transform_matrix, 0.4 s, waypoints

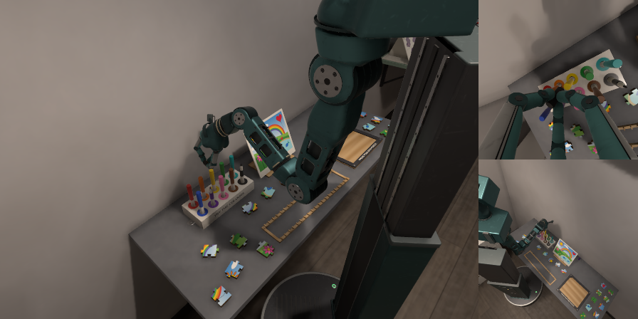R 444 -225 200, 33 -8 -94, -93 13 -34, 9, tips 0 -16 152, 5 3 151, -15 9 152. Base. Camera 204 564 873, 12 -76 -64, -99 -11 -7
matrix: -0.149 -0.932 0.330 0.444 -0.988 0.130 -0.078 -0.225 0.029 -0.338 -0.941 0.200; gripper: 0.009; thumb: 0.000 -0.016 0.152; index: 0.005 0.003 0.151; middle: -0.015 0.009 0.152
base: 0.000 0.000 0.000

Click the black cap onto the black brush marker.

matrix: -0.323 -0.845 0.426 0.380 -0.925 0.376 0.044 -0.264 -0.198 -0.380 -0.904 0.200; gripper: 0.000; thumb: 0.000 -0.011 0.150; index: 0.004 0.002 0.150; middle: -0.011 0.004 0.149
